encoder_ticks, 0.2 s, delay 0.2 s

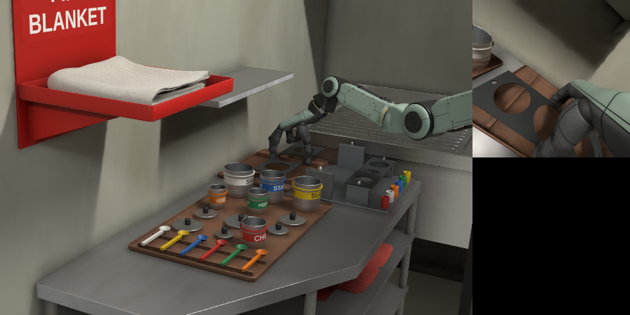R joints -62 57 42 17 -66 -28, 399 745 60, 0 0 -100, 4 100 0, 100, tips 20 -2 149, 30 117 151, 8 116 150, -13 50 70. Torso joints 545. Base. Camera -1619 -2 716, 87 40 -30, 43 -90 5
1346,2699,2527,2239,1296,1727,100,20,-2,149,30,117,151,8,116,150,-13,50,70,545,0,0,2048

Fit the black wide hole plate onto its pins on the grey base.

1360,2643,2697,2239,1181,1742,85,19,11,150,30,114,152,8,106,150,-14,51,68,545,0,0,2048
